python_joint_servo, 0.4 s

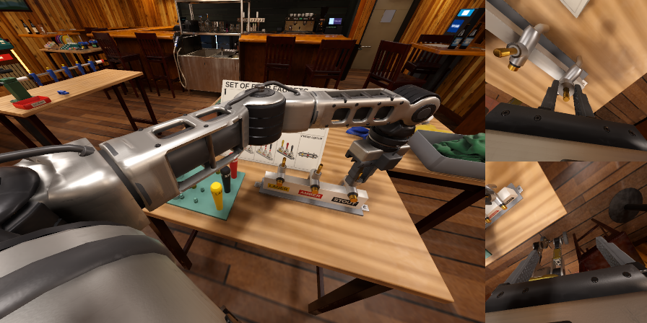R joints 119 61 -88 106 113 -112 50, 377 -282 310, 0 0 -100, 0 -100 0, 110. L joints 89 -5 -87 48 86 -92 98, 534 -43 116, 0 0 -100, 71 -70 0, 29. Torso joints 452. Base. Head 34 42. Camera 109 47 452, 61 42 -67, 57 -82 0
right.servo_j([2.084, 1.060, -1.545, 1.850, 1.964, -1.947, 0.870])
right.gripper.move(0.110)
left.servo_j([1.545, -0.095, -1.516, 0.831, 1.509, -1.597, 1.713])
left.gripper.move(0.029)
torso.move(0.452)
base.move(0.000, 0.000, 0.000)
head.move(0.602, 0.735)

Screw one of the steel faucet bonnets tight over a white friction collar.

right.servo_j([2.068, 1.072, -1.552, 1.872, 1.951, -1.927, 0.871])
left.servo_j([1.517, -0.090, -1.499, 0.840, 1.475, -1.589, 0.885])
left.gripper.move(0.000)
torso.move(0.462)
head.move(0.600, 0.733)
